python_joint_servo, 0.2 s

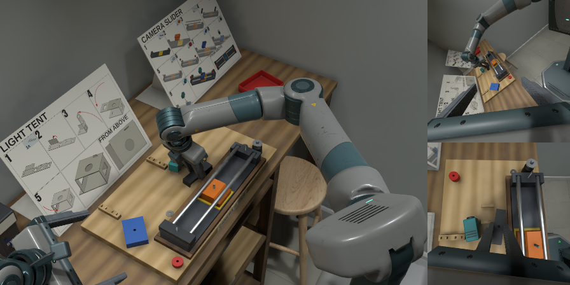R joints 83 58 -90 97 -106 100 145, 584 -481 849, -9 -32 -94, -96 28 0, 27. L joints 72 28 -35 110 -74 89 -47, 528 17 1153, -8 -78 -62, -81 41 -41, 128. Torso joints 647. Base. Camera 92 439 1983, 31 -65 -70, -90 -43 0
right.servo_j([1.446, 1.009, -1.569, 1.691, -1.845, 1.754, 2.527])
right.gripper.move(0.027)
left.servo_j([1.256, 0.494, -0.619, 1.917, -1.293, 1.548, -0.825])
left.gripper.move(0.128)
torso.move(0.647)
base.move(0.000, 0.000, 0.000)

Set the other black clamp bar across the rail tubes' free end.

right.servo_j([1.451, 1.010, -1.567, 1.690, -1.841, 1.760, 2.525])
right.gripper.move(0.000)
